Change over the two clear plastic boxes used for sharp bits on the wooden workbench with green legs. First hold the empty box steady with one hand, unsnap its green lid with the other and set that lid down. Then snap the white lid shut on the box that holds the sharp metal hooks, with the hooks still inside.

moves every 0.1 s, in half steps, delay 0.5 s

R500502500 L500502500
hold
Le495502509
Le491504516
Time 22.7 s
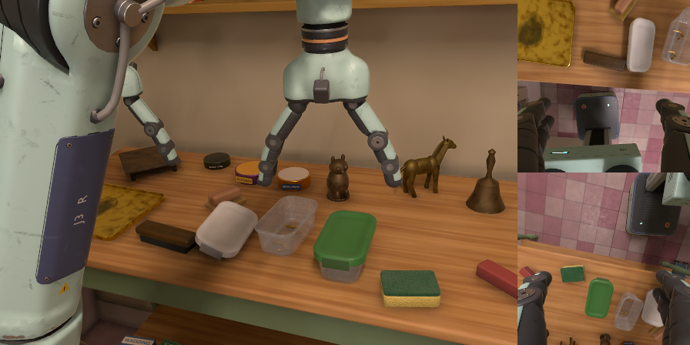C526 R518581409500600500403500525152t500408677i515590678m485590678e467508336 L430589460500600500597500475152t500592677i515409678m485409678e355517413

hold
R499504502t500502500i500498500m500498500 L503504499500502500500t500498500i500502500m500502500e492504510
R504514514500502500500t500505500i500495500m500495500 L513514494505514497500t500494500i500506500m500506500e497502503
R508528528t500508500i500492500m500492500 L526528492508528496500t500491500i500509500m500509500e503500497
R514544547500504500500t500510500i500490500m500490500 L545540485515548494500t500490500i500510500m500510500
R519556559502506501500t500510500i500490500m500490500 L559552480519562494500t500490500i500510500m500510500
R520566568502506501500t500509500i500490500m500490500 L568556474523570495500t500492500i500510500m500510500
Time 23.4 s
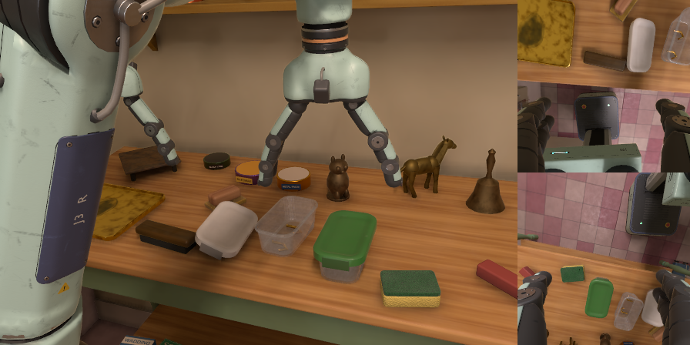C526 R518581409500600500403500525152t500408677i515590678m485590678e467508336 L430589460500600500597500475152t500592677i515409678m485409678e354517415

R520568572503506499500t500507499i500490499m500490499 L569556470527574496500t500493500i500510500m500510500
R522568573503508499500t500506499i500497499m500497499 L570552466530576497500t500494500i500509500m500509500
R522566573503508499500t500505500i500497500m500497500 L569550464532574500500t500494500i500504500m500504500
R522568573503506499500t500499501i500497501m500497501 L569546464532574504500i500499500m500499500
R520568572503506499500t500507502i500489501m500489501 L569544464535572507500i500505500m500505500
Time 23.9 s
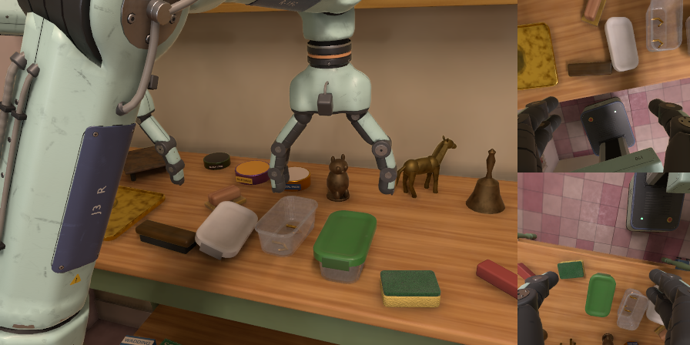C526 R520589418499600500404499528135t500420677i515578679m485578679e471509345 L439597457505599509583501445135t500579677i515422678m485422678e355518414

R520564568503506499500t500499500i500499500m500499500 L567540463537570510500t500503500i500501500m500501500
R518556561503506499500t500502500i500500499m500500499 L568538461538570513500t500500499i500502500m500502500e544514476
R514542547t500499498i500505499m500505499 L568536461539568515500t500499500i500501500m500501500
R509528530503502499500t500501499 L566536461541566518500t500489500i500508500m500508500
R504514512 L565534463544564521500t500498500i500501500m500501500
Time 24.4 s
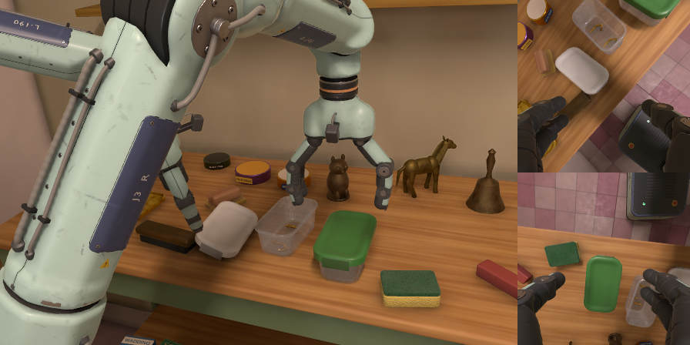C526 R526607438499600501406499534118t500429677i515569678m485569678e479517365 L458610449517595528529522407115t500569677i515432678m485432678e363520411

R501504503502502501500 L565532463545562523500t500496500i500502500m500502500
L564530464546558526500t500503500i500496500m500496500
L566530467548556528500
L565532469549556529500
L564532473551554531500
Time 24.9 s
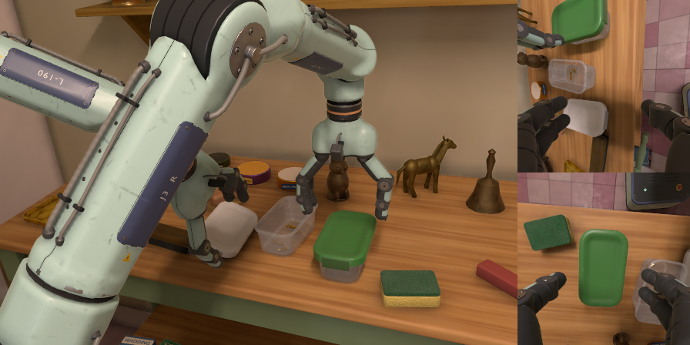C526 R530619451499600501407499538114t500431677i515567678m485567678e485526379 L475619441527586543472550418111t500569677i515435678m485435678e376524404

L563530475552550534500
L565530475551546536500e554558457
L564532477553544537500e552568483
L561532482553540537500e549574499
L553528486546534532500e542568501
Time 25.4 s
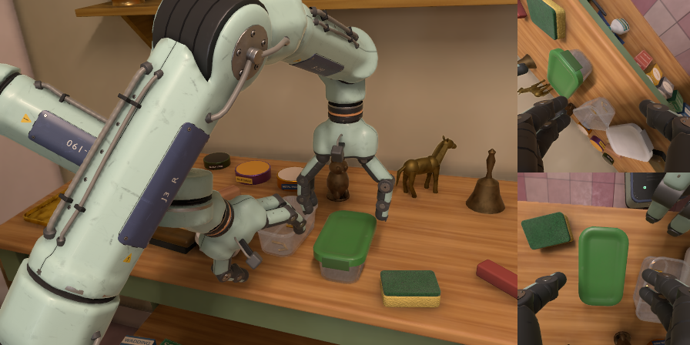C526 R531620452499600502408499539114t500431677i515568678m485568678e485526379 L494628430538570560422559480109t500566677i515435678m485435678e392533389

L542522488537526527500e532554498
L528514490528516518500e522540497
L517510493516510509500e511524497
L507506498507504504500e504510499
hold
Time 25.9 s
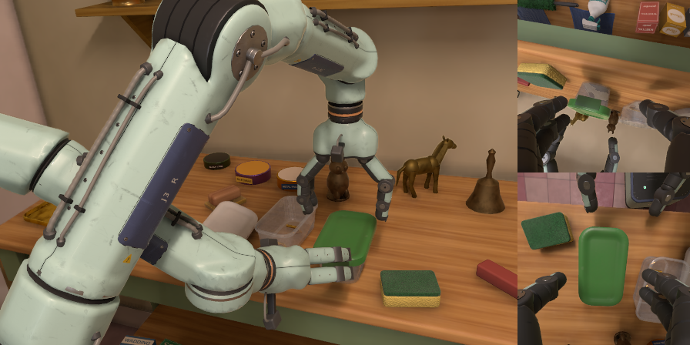C526 R531620452499600502408499539114t500431677i515568678m485568678e485526379 L510635425545555571411529534109t500566677i515435678m485435678e407549381

hold
hold
hold
hold
hold
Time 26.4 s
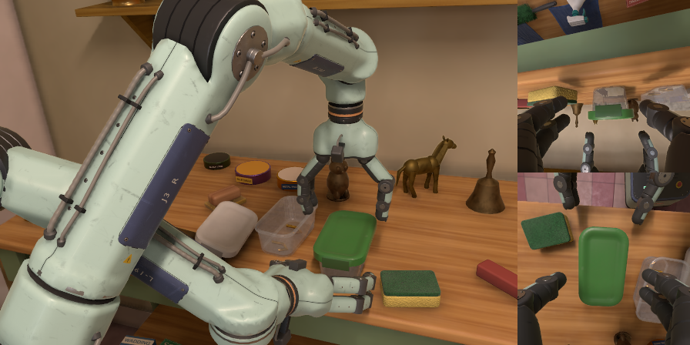C526 R531620452499600502408498539114t500431677i515568678m485568678e485526379 L519638422548544576416500554109t500566677i515435678m485435678e412559380

L498504499
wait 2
R500504500t500501500i500499500m500499500 L501504503t500499500i500501500m500501500
R498516499503500499500t500503500i500498500m500498500 L507510517
R498530499505500497500t500506501i500495501m500495501 L516516535
R499538497505500497500t500501500i500498500m500498500 L522520549
R499542496505500497500 L524522556t500499500
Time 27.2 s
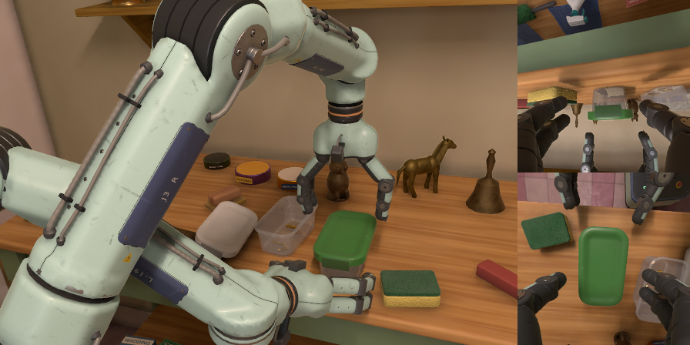C526 R531620452499600502408498539114t500431677i515568678m485568678e485526379 L519639422548544576416500554109t500566677i515435678m485435678e412559380

R499540497505498497500i500501500m500501500 L523516558
R498532499 L520508555t500493500i500505500m500505500
R500528500 L516504547t500498500i500502500m500502500
R500524500t500502500i500498500m500498500 L513504538t500497500i500504500m500504500
R500516500t500505500i500495500m500495500 L508502520i500504500m500504500
